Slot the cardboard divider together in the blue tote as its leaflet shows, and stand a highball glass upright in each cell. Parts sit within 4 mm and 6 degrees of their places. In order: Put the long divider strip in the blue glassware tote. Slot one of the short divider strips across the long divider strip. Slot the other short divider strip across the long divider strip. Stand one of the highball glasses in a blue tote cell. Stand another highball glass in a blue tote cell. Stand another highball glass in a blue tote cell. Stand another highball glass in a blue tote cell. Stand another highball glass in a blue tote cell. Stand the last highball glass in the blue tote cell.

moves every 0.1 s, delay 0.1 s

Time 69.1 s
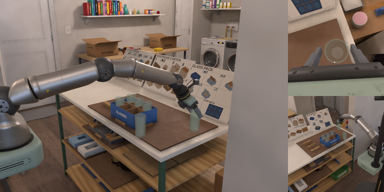C518 R567626562552583523541500409074e459555508

R500500500
hold
hold
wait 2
R500488500
R500475500
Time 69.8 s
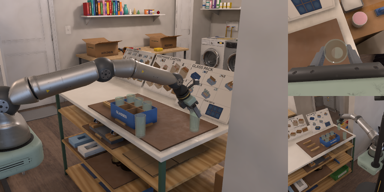C518 R567626561552583523541500409053e459555508

R499462501500499500500
R497456502500498500500
R490454504500496500500
R480456508501494500500
R468466513501493500500
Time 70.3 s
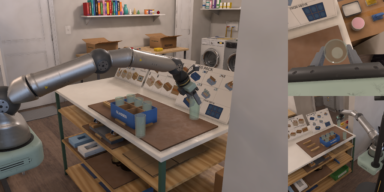C518 R565607562551583524544500410054e456544506

R459478516500493500500e479455491
R453488518499494500500e477459494
R452493518500495500500
R451495518500495501500
R451496518500495501500
